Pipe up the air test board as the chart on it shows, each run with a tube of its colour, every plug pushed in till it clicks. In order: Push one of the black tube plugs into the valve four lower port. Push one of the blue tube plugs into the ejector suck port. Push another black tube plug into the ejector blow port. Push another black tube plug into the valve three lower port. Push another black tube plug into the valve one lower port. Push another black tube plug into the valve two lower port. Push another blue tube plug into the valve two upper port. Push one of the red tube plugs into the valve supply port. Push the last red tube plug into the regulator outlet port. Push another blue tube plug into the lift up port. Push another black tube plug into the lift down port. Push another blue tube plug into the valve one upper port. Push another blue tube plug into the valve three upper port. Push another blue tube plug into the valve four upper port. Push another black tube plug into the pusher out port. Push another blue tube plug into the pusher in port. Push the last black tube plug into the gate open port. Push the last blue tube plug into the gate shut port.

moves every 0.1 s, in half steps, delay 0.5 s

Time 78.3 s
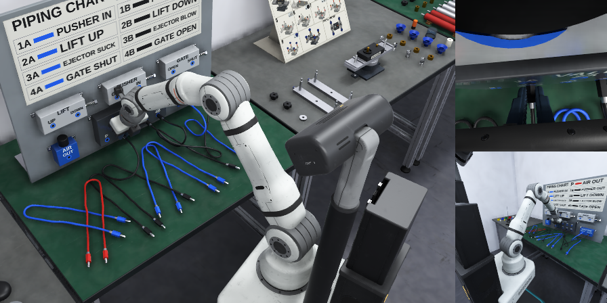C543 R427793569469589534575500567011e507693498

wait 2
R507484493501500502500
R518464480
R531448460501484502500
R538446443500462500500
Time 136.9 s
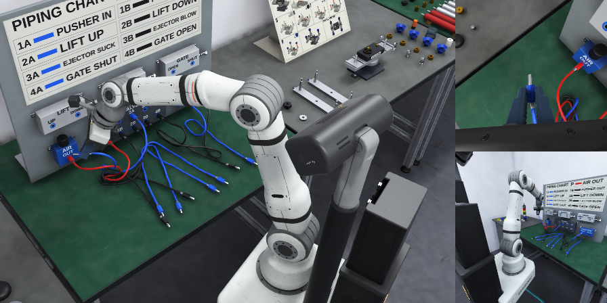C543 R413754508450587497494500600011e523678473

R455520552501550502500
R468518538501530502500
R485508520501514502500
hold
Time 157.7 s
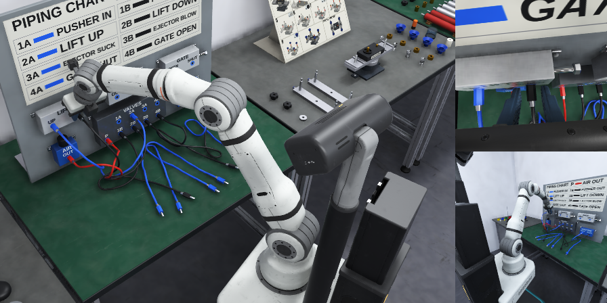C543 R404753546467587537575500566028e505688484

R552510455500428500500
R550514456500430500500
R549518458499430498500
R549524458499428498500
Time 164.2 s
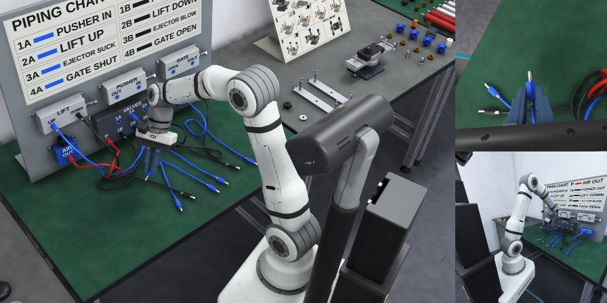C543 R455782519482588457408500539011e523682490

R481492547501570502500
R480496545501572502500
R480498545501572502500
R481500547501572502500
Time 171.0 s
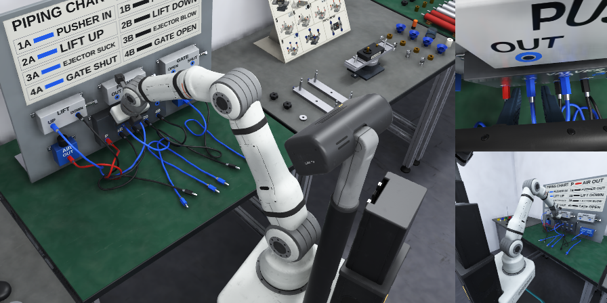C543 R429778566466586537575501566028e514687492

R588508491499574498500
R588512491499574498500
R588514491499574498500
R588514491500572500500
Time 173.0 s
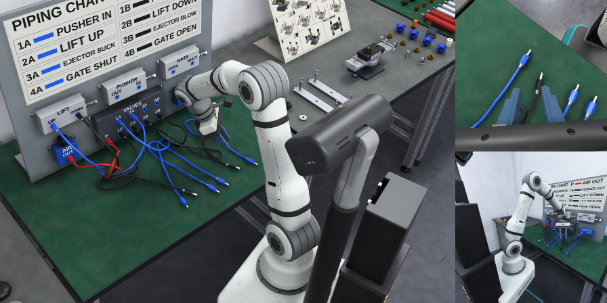C543 R514787554550587495489500401028e529683496

hold
R500500500
hold
R506508506500502500500
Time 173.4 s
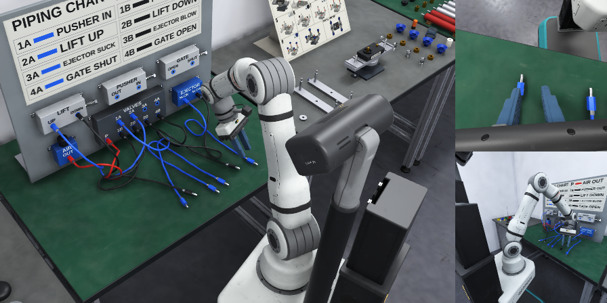C543 R528794553543587474448500414028e533685504

R516520513498508497500
R518536517497510495500
R515550514498510497500
R509546506
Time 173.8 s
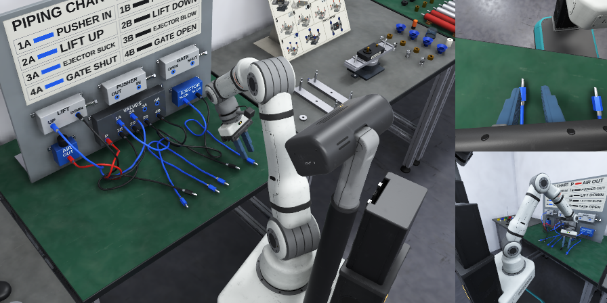C543 R529795553542586472445500417028e534686505

R504534502
R500518500
hold
hold
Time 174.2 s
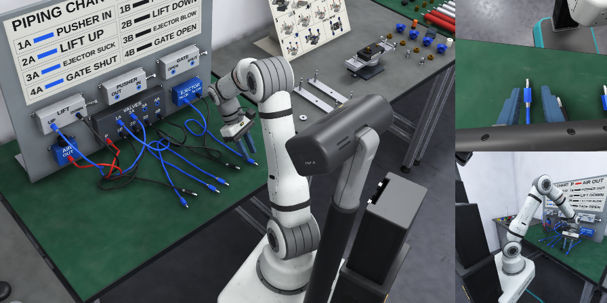C543 R531800556543585469441500419028e533689510

R500504500502500499472
hold
hold
hold
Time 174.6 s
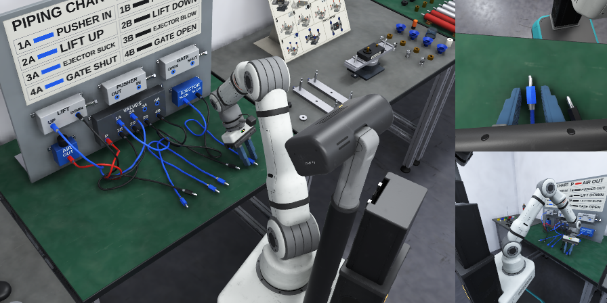C543 R533807556542585467439500421028e532692514

hold
hold
hold
R502502503
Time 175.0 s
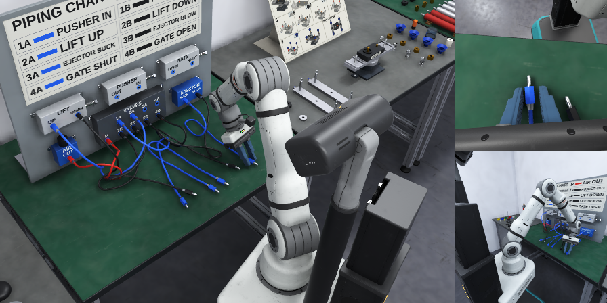C543 R532807556542584467439500421018e532692514

R502494503
R503472501
R496448501500494500500
R478430503500474500500
R458428509500454500500
R445438511500440500500
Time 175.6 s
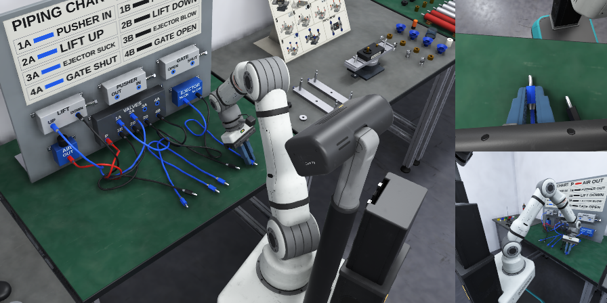C543 R532807556542585467439500421011e532692514

R440452511498434501500
R439462513498432501500
R437466511501434502500
R439468510501434502500
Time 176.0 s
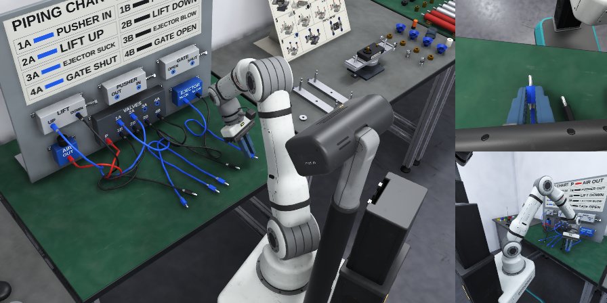C543 R531798557545585471445501416011e533688509

R439470510498432501500
R439474513498432501500
R437476514499434503500
R439478513499434503500
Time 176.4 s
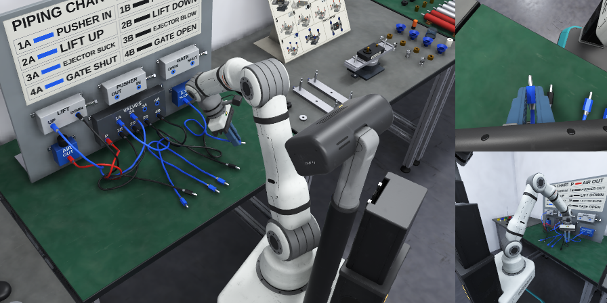C543 R519787559552585493487500401011e529684499

R437480511499432503500
R437486511501432502500
R437488511501432502500
R437490511498434501500
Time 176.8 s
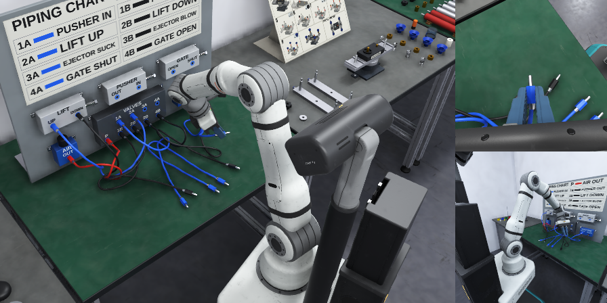C543 R506781561549585518535500406011e528681491

R437492511498434501500
R437496511498432501500
R437500511498432501500
R437500511498432501500
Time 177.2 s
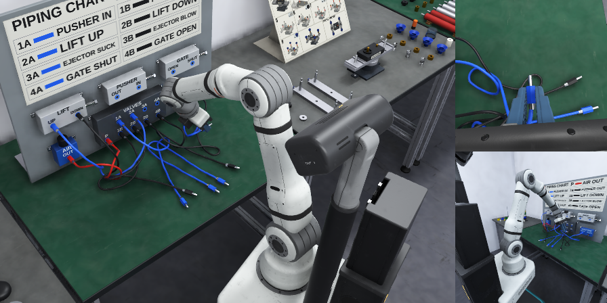C543 R493777564534586538574500433011e529679485

R436502512498432501500
R435502515498432501500
R434506520498434501500
R434512530498434501500
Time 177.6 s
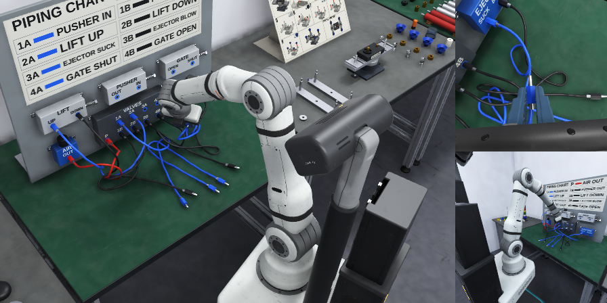C543 R480776566513586549597500475011e530678482

R435518539500438500500
R449520542500450500500
R463518535501466502500
R482510520501482502500
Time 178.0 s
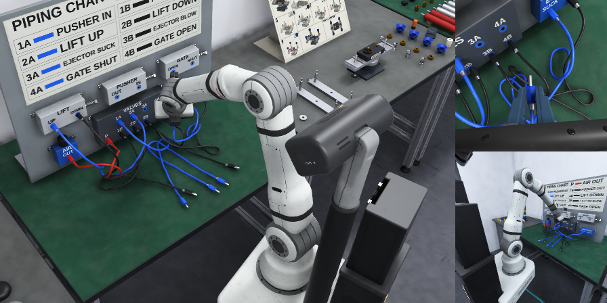C543 R467776568489587549597500523011e530678483

R493504507
hold
hold
hold
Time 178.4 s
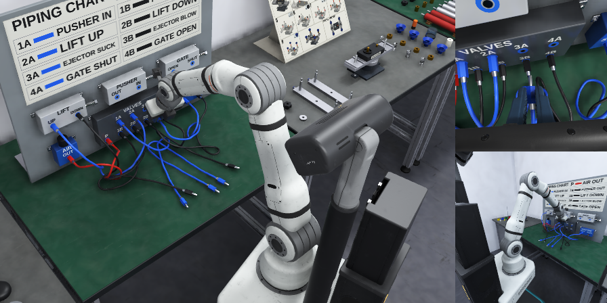C543 R454779575470587539580500560011e525682492

hold
hold
hold
R497500502
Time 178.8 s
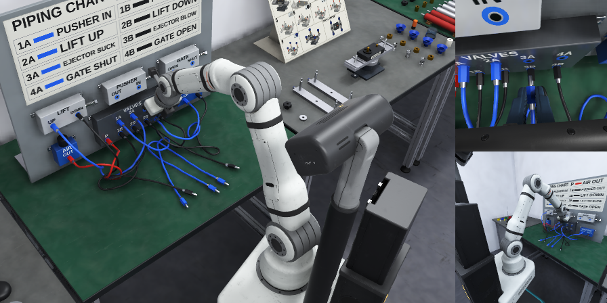C543 R452781578467587537575500567011e524684495

R494498506499500498500
R491498508
R492498510499500498500
R494498509499500498500
R494498509
R491498508
R491500508
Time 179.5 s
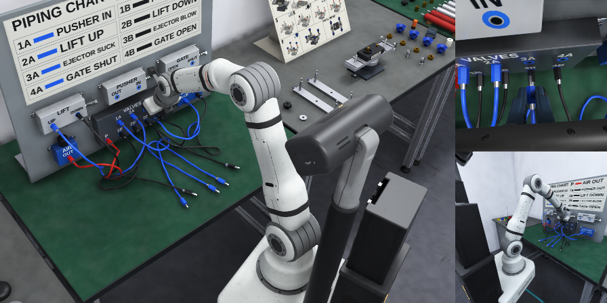C543 R451780579467587537575500567011e523684496

R491500508
R492500510
R492500510
R492500510
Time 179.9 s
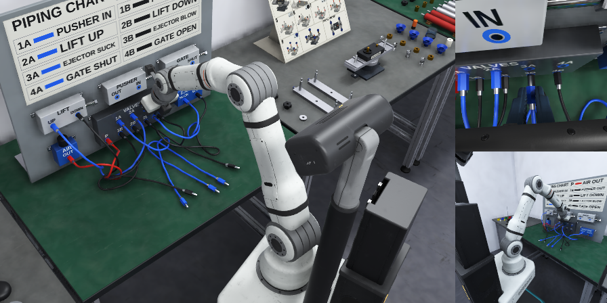C543 R450780581468588536575500567011e522686497

R491498508
R490500509
R489500512
R489500512
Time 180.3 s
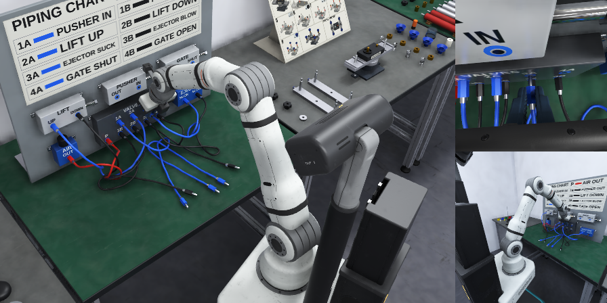C543 R448780582468588536575500567011e520687499

R489500512
R486500515
R483500518
R482500520502500503500
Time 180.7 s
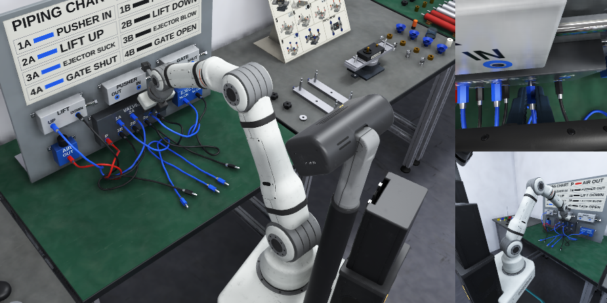C543 R447780584469588536575500566011e519688500

R483500518
R479500522
R497504502500500500500
hold
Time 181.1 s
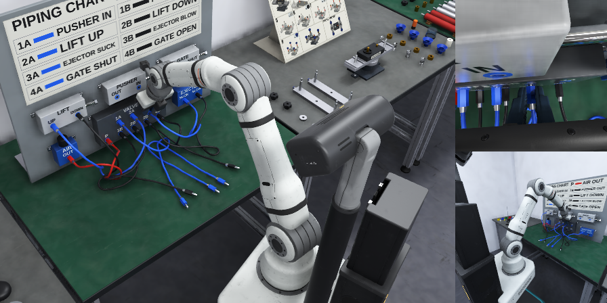C543 R446780585469588535575500567011e518689501

hold
hold
hold
hold
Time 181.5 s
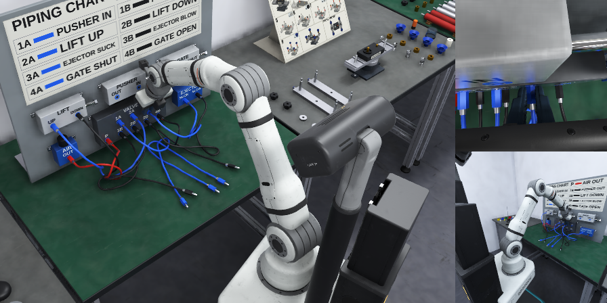C543 R445780585470589534575500567011e517690502

R498500501
hold
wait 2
R500500500
hold
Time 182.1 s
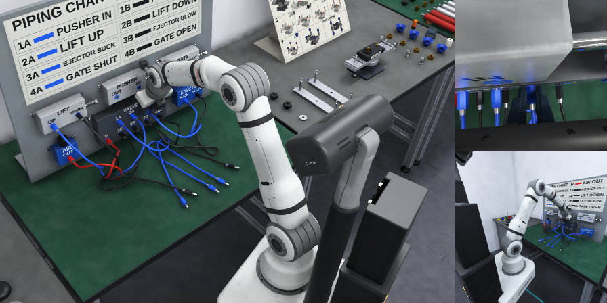C543 R445780585470589534575500567011e518689502

hold
hold
R500500500500500500517
hold
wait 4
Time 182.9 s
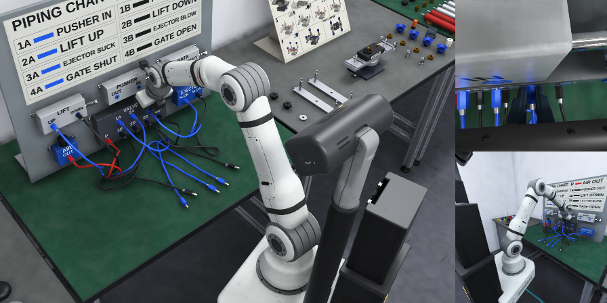C543 R445780585470589534575500567011e518689501

hold
R507486493
R518468480500502500500
R536454464500516500500
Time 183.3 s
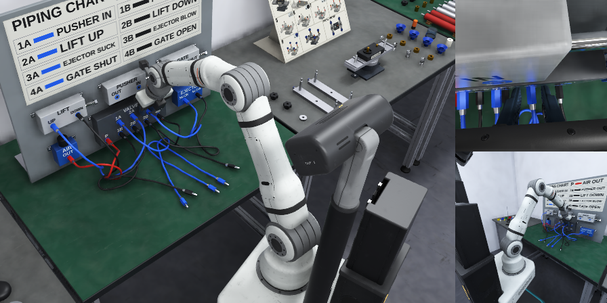C543 R445780585470589534575500567028e518689502

R554454451500536500500
R560470450501554502500
R561488454501562502500
R554502459500566500500
R554506461502568499500
R552508462502570499500
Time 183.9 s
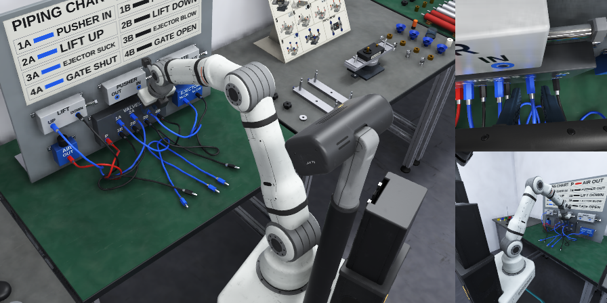C543 R449775582471589536577500563028e522686497

R551510465500570500500
R551512465500568500500
R550514464500568500500
R550514464502568499500
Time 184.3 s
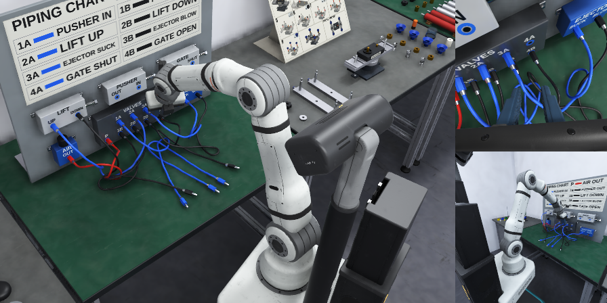C543 R461772572487588545596500527028e528680486

R550516466501568497500
R550516466499568498500
R549518465500568500500
R547518466500568500500
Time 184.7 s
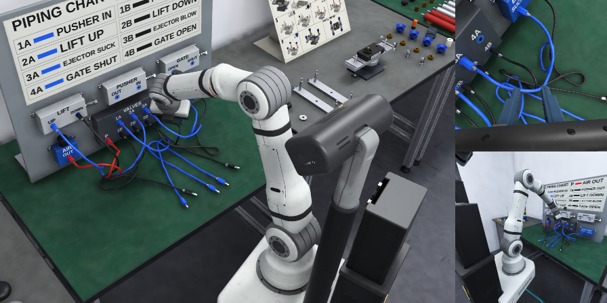C543 R472774565510588546598500479028e528679483

R545520467502568499500
R545522470501568497500
R546524469499566498500
R545524470499566498500
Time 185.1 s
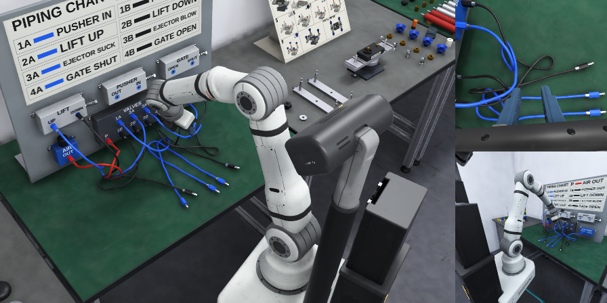C543 R483777558531588537577500436028e526680484

R544526468499568498500
R542526469500568500500
R544528468500566500500
R545532470499566498500
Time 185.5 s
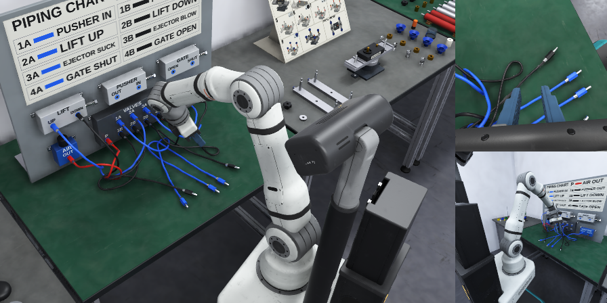C543 R492781551545587519538500407028e524681487

R542538469499566498500
R533536478500554500500
R524530482500538500500
R513518491500520500500
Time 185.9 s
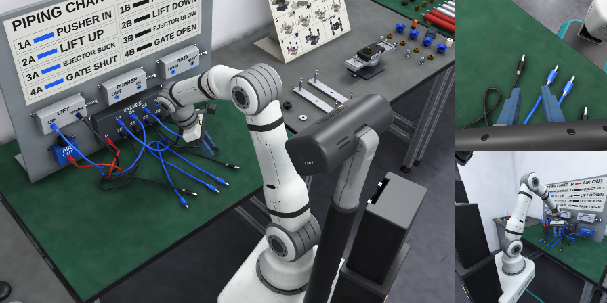C543 R501786545549587495490500400028e524683492

hold
hold
hold
R492512488501500502500
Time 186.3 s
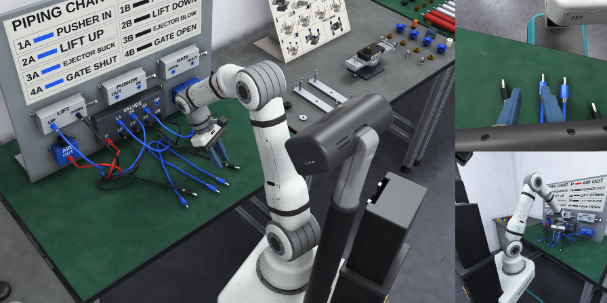C543 R510793539543587474448500414028e527684496

R484528477
R484542477503500501500
R490550485
R496542493501500502500
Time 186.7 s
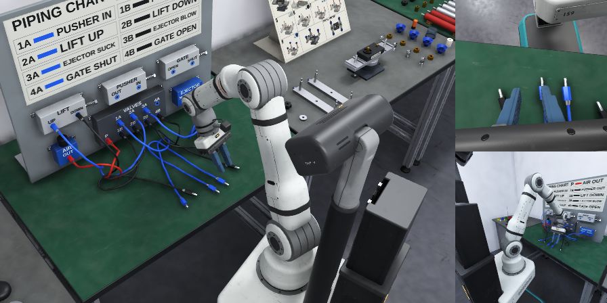C543 R511796538540587470441500420028e528684498

R498528497
hold
R500504500
R500502500
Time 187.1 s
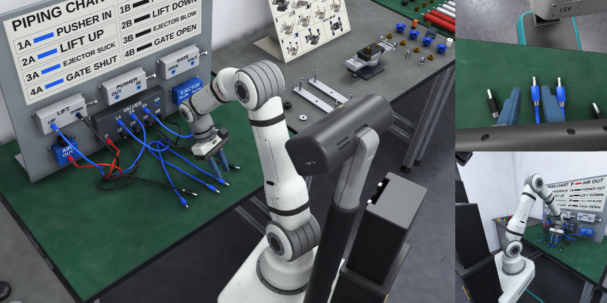C543 R509801534540587471441500420028e525685498

hold
R500502500500500500472
hold
hold
